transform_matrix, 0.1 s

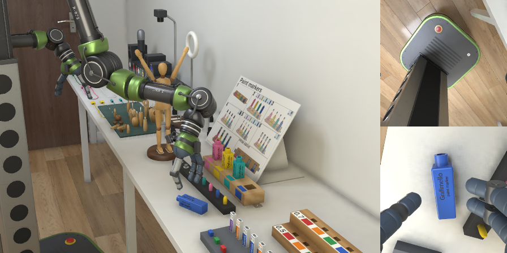R 233 -625 85, 0 0 -100, 97 23 0, 46, tips 0 -32 146, 12 30 146, -12 31 147. L 235 159 169, 0 0 -100, 57 -82 0, 126, tips 0 75 145, 12 -74 147, -12 -74 147. Base. Camera -507 -1597 697, 57 74 -34, 79 -61 1
right matrix: -0.226 0.974 0.002 0.233 0.974 0.226 -0.003 -0.625 -0.004 0.001 -1.000 0.085; gripper: 0.046; thumb: 0.000 -0.032 0.146; index: 0.012 0.030 0.146; middle: -0.012 0.031 0.147
left matrix: 0.820 0.572 -0.002 0.235 0.572 -0.820 0.003 0.159 0.000 -0.004 -1.000 0.169; gripper: 0.126; thumb: 0.000 0.075 0.145; index: 0.012 -0.074 0.147; middle: -0.012 -0.074 0.147
base: 0.000 0.000 0.000

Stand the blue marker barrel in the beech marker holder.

right matrix: -0.226 0.974 0.004 0.233 0.974 0.226 -0.027 -0.625 -0.027 -0.002 -1.000 0.084; thumb: 0.000 -0.032 0.145; index: 0.012 0.031 0.146
left matrix: 0.820 0.572 -0.003 0.235 0.572 -0.820 0.002 0.159 -0.001 -0.003 -1.000 0.169
